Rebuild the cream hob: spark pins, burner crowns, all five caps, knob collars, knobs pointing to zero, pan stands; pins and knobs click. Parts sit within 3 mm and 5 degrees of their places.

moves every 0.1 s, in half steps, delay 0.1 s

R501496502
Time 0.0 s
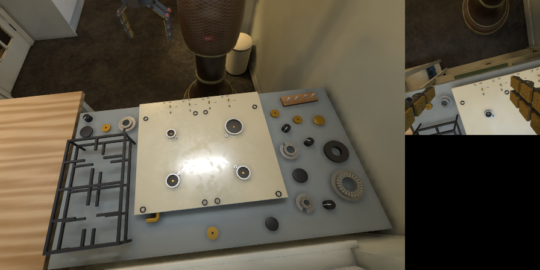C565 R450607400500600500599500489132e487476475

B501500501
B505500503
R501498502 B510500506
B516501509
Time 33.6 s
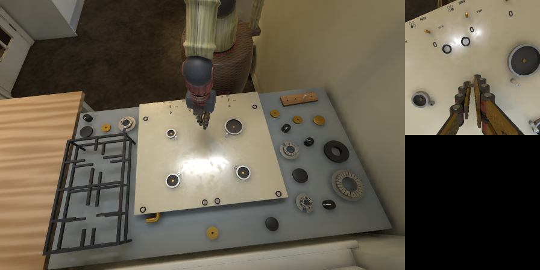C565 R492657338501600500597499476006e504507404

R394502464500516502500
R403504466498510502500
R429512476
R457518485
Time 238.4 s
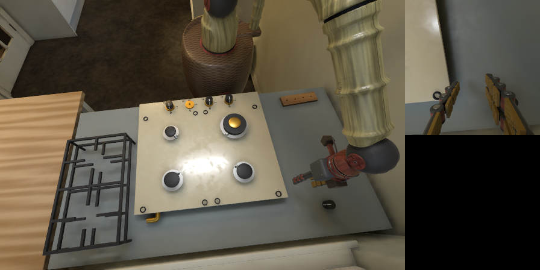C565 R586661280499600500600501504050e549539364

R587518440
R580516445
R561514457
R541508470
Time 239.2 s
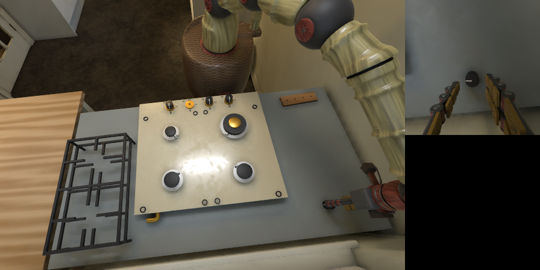C565 R611667263499600500600501504050e562565352

hold
hold
R496498501
hold
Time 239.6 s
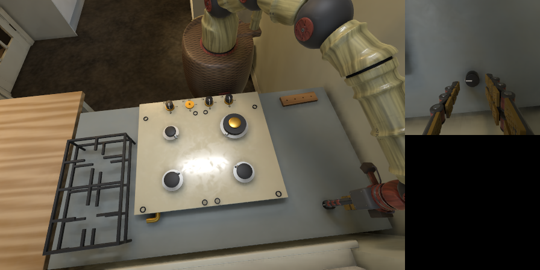C565 R611667263500600500600500504050e562565352

hold
R496496503
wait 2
R497506505
R497518507
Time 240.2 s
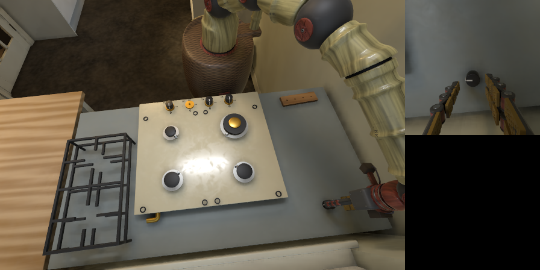C565 R610667263500600500600500504050e562565352

R497530507
R499532504
R499528504
R498520502500500500470
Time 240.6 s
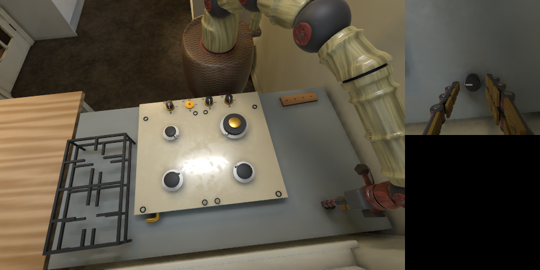C565 R610673264500600500600500504050e563568352

R496510503
hold
R496498503
hold
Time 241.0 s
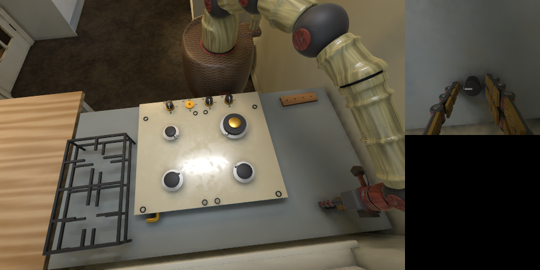C565 R610676264500600500600500504049e563570351

hold
hold
hold
hold
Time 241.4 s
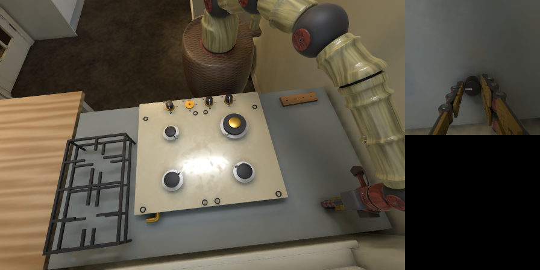C565 R610676264500600500600500504032e563570351

hold
hold
R497494505
hold
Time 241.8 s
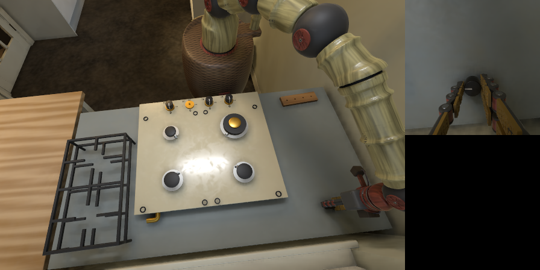C565 R610676264500600500600500504031e563570351

R497494505
hold
hold
R495478505
R486460511
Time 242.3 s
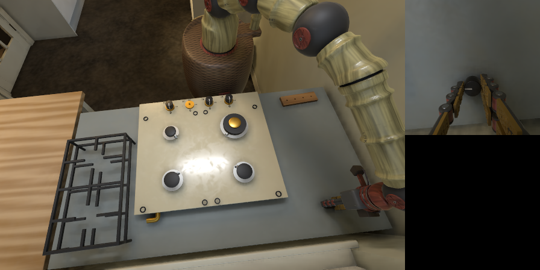C565 R610676264500600500600500504031e563569351

R463446531500496498500
R434448554500492500500
R417454570500484500500
R409460573502474502500
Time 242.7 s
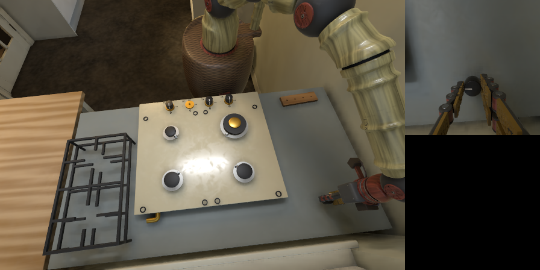C565 R604668269500600499600500506031e558555356

R409468573502466502500
R411470573502464502500
R410470575502462502500
R408470575502462502500
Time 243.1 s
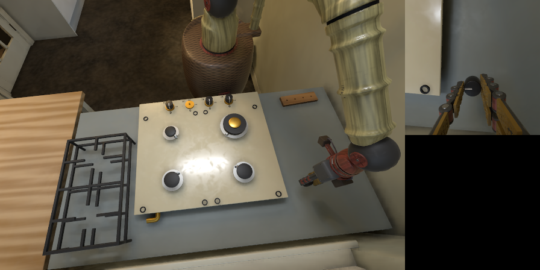C565 R586661284501600499596500527031e548536367

R408470575502462502500
R408472575502462502500
R407474573502462502500
R407476573502462502500
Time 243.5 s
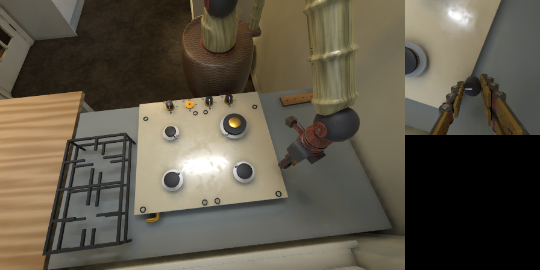C565 R570657298501600499587500549031e537523378

R408476575502462502500
R406476576500462502500
R406476576500462502500
R408478575502462502500
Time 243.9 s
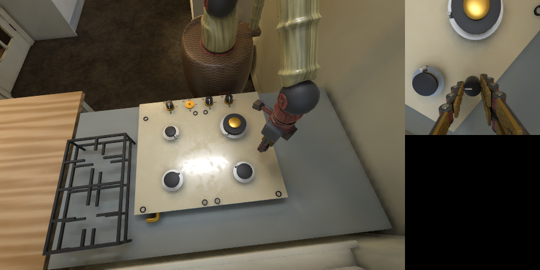C565 R549652315501600499569500573031e527513391

R407482573502462502500
R405486574502462502500
R406490576500462502500
R406494576500462502500
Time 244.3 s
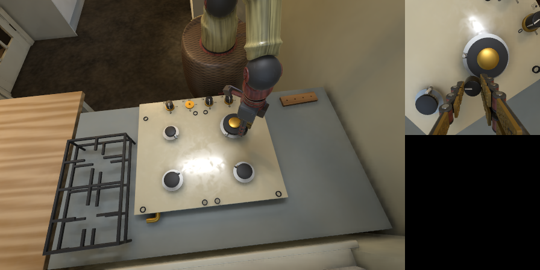C565 R532649328501600499550500587031e518506404

R405500574500462502500
R405504574502462502500
R405508574503462504500
R406512576501462504500
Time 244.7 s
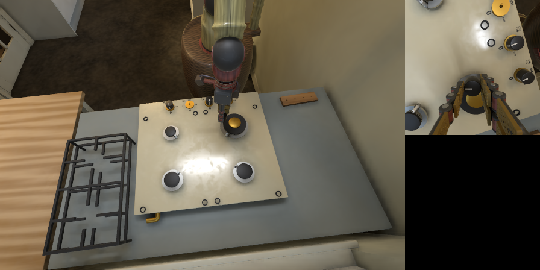C565 R511649345501600499522501598031e512503416

R406516576500462502500
R406516576500464502500
R409516571503472504500
R416516566503482504500
